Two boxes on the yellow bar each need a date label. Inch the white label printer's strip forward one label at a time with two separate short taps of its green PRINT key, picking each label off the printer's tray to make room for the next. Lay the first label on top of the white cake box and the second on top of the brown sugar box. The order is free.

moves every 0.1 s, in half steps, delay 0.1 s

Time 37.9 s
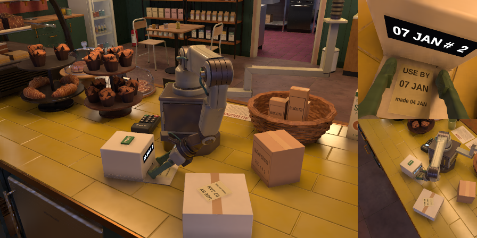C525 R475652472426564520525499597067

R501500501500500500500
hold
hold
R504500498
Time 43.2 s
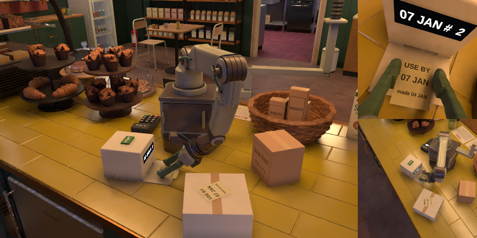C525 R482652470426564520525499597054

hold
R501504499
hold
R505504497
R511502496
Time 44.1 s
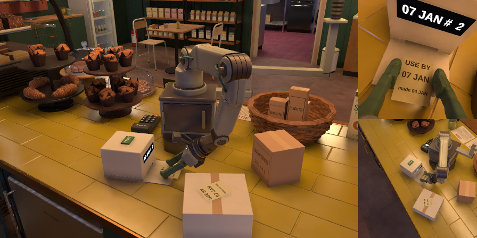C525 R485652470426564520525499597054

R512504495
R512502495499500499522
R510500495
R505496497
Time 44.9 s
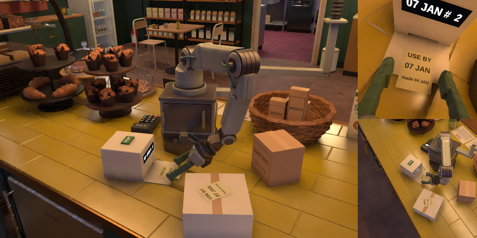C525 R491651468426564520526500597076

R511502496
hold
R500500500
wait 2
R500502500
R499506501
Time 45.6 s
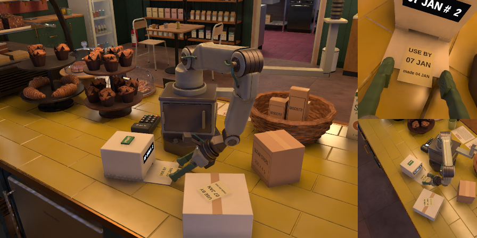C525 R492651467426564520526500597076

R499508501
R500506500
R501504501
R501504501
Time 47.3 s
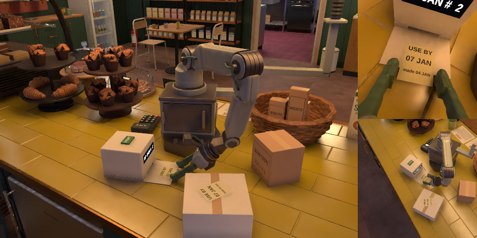C525 R493653468426564521527500596060

hold
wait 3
R504484501500504500500
R509464502500512500500
R519450503499526501500
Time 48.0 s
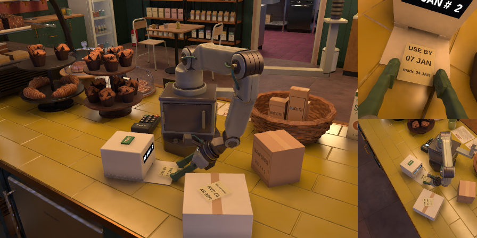C525 R493650468427564522529500596059

R532446507496540502500
R543448506497548500500
R549454505499550499500
R552458508499552499500
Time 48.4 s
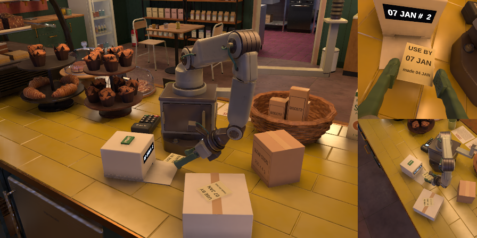C525 R501639469436565541556502583059

R556460509499552499500
R560460508500552497500
R561460506500552497500
R563460505500552500500
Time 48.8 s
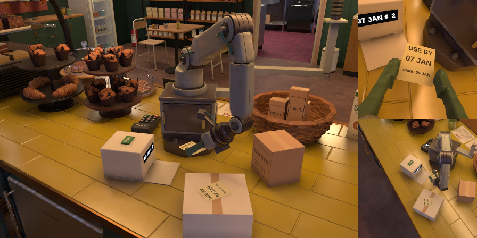C525 R513630470458567561583501556059

R565462504500552500500
R567464503500550497500
R567464500500550497500
R568468499501552499500
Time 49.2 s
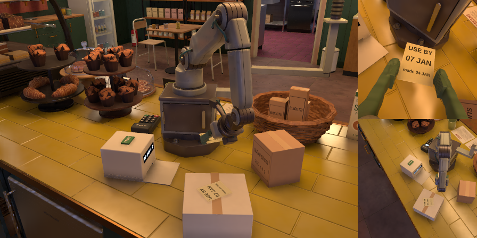C525 R528622471484568572598501521059

R569472497501552499500
R569474494500552497500
R568476493500552497500
R566480492500550497500
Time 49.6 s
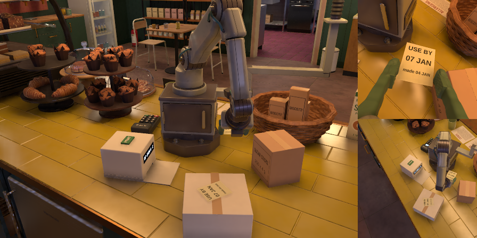C525 R543616470514568572598499482059

R567484490499550499500
R566490489500552500500
R563494489500552500500
R559500488500550500500
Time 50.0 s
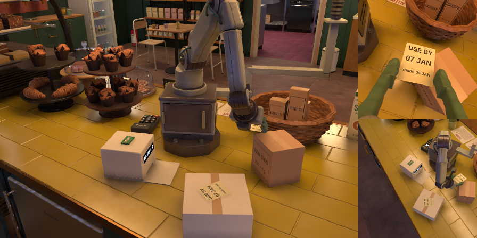C525 R557613467540568562585499447059

R556504488499548501500
R547510489499542501500
R536518489500532503500
R519522493500520503500
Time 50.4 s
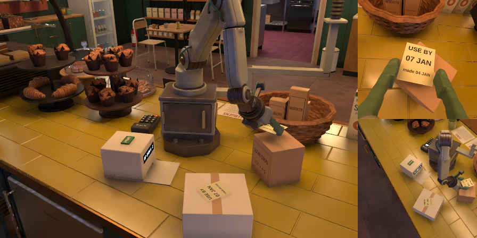C525 R568614465557569545563499422059

R508522497499510501500
hold
R500504500
hold
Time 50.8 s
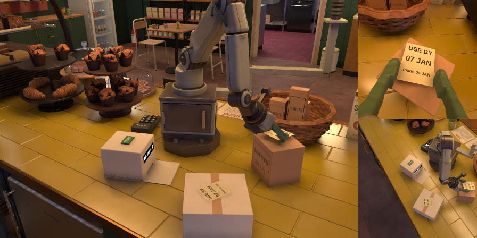C525 R570618464559569541557500418059

hold
R500502497
R500504494
R499504492
R501504490
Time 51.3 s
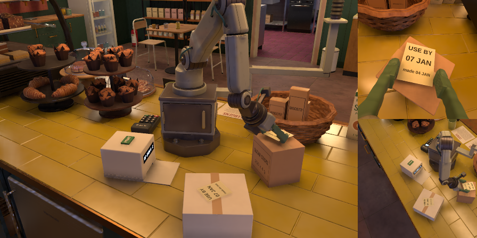C525 R570618463559569541557500418059

R501506490
R499506492
R500506494
R500506497
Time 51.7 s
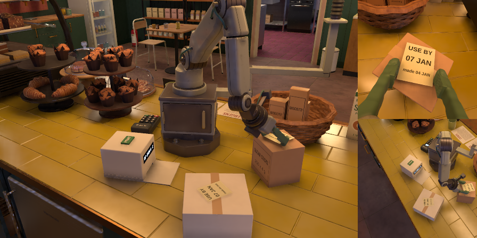C525 R570619461559569541557500418059

R500504497
R501504499
R500504500
R500500500
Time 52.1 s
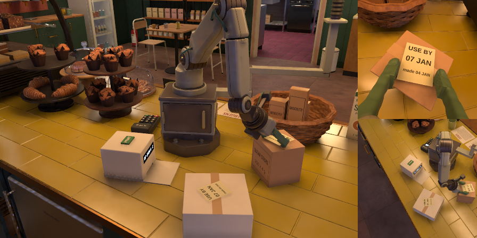C525 R570620461559569541557500418059

hold
hold
hold
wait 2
R500500500500500500517
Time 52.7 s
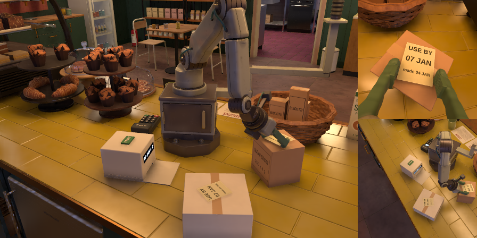C525 R570620461559569541557500418059

hold
R499498501
hold
R500498500
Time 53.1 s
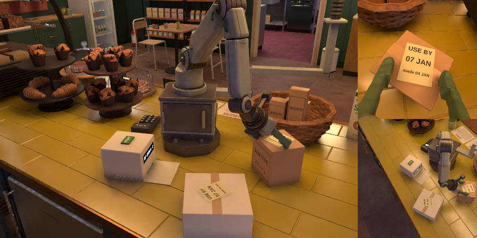C525 R570620461559569541557500418076

hold
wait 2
R499484499
R496462496501500499524
R484440488
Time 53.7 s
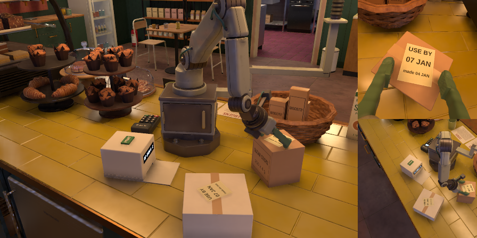C525 R570617461559569541557500418076

R476426482
R472428480
R475440483
R482458487
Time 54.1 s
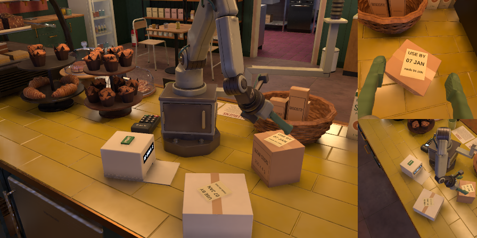C525 R564603457560569541557500418100

R490474494500500500500
R494488498
hold
hold
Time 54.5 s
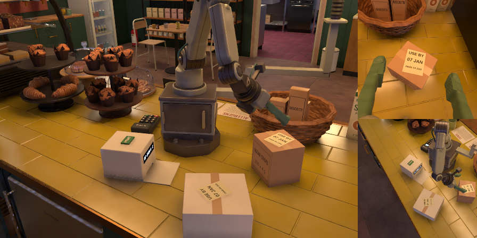C525 R562598456559569541557499418100

R500500500
hold
hold
hold
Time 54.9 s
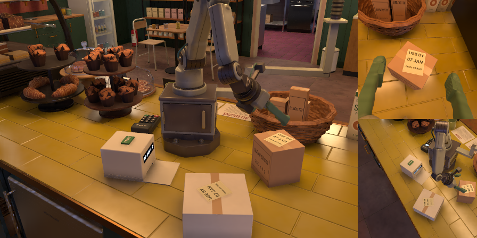C525 R562598456560569541557500418100

hold
hold
hold
hold
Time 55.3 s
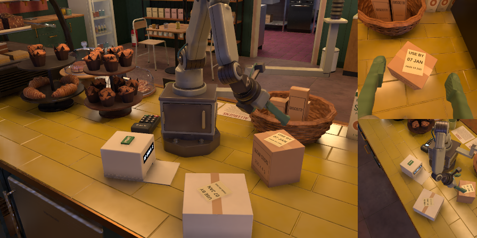C525 R562598456560569541557499418100

done
